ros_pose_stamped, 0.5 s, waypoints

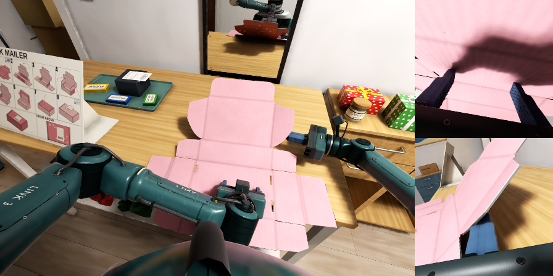R 570 -247 870, 44 89 -10, 90 -44 1, 0. L 402 -95 819, 73 -19 -65, 25 97 0, 84. Base. Head 0 45. Camera 109 0 1312, 71 0 -70, 0 -100 0
right_pose: {position: {x: 0.5703, y: -0.2475, z: 0.8695}, orientation: {x: -0.628, y: -0.394, z: -0.570, w: 0.353}}
right_gripper: {position: 0.0000}
left_pose: {position: {x: 0.4024, y: -0.0949, z: 0.8185}, orientation: {x: 0.116, y: 0.902, z: -0.054, w: 0.413}}
left_gripper: {position: 0.0841}
base: {forward: 0.0000, left: 0.0000, turn_left: 0.000}
head: {pan: 0.002, tilt: 0.783}

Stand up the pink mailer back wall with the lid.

right_pose: {position: {x: 0.4773, y: -0.2112, z: 0.9021}, orientation: {x: -0.635, y: -0.449, z: -0.494, w: 0.388}}
left_pose: {position: {x: 0.4012, y: -0.0924, z: 0.8064}, orientation: {x: 0.114, y: 0.906, z: -0.059, w: 0.403}}
base: {forward: 0.0000, left: 0.0001, turn_left: 0.000}
head: {pan: 0.005, tilt: 0.783}
